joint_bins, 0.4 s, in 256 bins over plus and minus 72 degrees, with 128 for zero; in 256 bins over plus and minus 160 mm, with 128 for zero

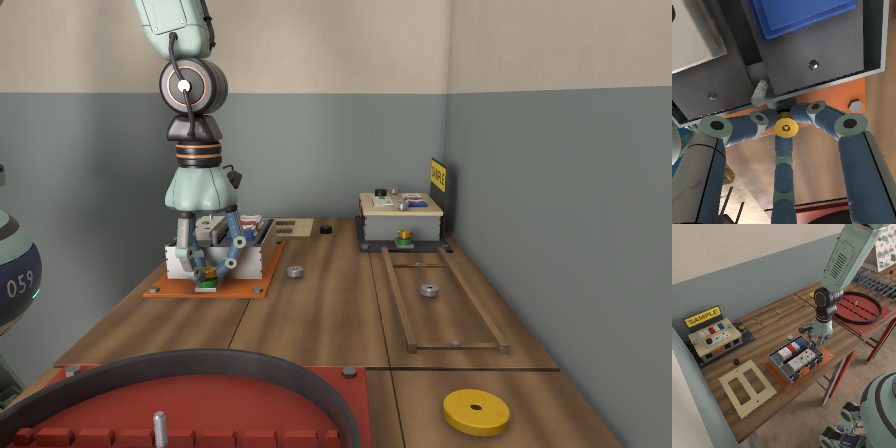R joints 3 26 132 3 15 46, 336 -20 33, 0 0 -100, 61 -79 -1, 17, tips 0 -15 145, 17 6 146, -15 8 145. Torso joints 288. Base. Camera 464 -718 271, 8 97 -24, 100 -8 0

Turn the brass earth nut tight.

128 128 128 129 128 119 27 126 106 140 163 133 154 102 146 150 128 128 128 128
